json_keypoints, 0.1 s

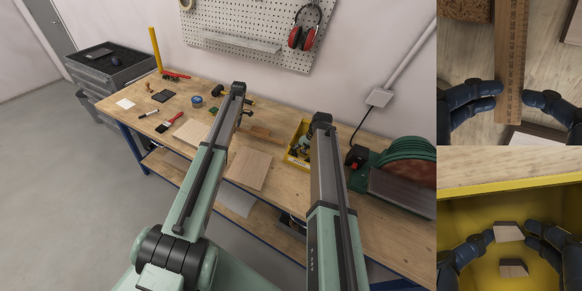R 725 -1 21, 1 0 -100, 7 100 0, 36, tips 0 -27 146, 12 26 147, -12 26 146. L 702 364 57, 2 0 -100, -97 -25 -2, 23, tips 0 22 129, 12 -14 128, -12 -22 132. Camera 27 43 733, 57 36 -74, 54 -84 0
{"right": {"points": [723.5, -1.2, 140.7, 722.7, -28.9, 20.7, 726.6, 26.5, 20.8], "thumb": [0.0, -26.7, 145.7], "index": [11.5, 26.0, 146.5], "middle": [-11.5, 25.9, 146.2]}, "left": {"points": [698.8, 363.9, 176.9, 680.8, 358.5, 56.5, 722.4, 369.3, 57.4], "thumb": [0.0, 22.1, 129.0], "index": [11.5, -13.9, 128.0], "middle": [-11.5, -22.1, 131.7]}}

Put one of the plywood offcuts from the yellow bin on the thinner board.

{"right": {"points": [723.6, -1.0, 139.1, 723.1, -24.3, 19.1, 726.4, 22.3, 19.2], "thumb": [0.0, -21.7, 145.7], "index": [11.5, 21.0, 146.5], "middle": [-11.5, 21.9, 146.2]}, "left": {"points": [674.5, 371.6, 176.9, 662.7, 371.4, 56.6, 690.8, 372.4, 57.2], "thumb": [0.0, 16.1, 127.0], "index": [11.5, -12.9, 129.1], "middle": [-11.5, -11.1, 127.6]}}
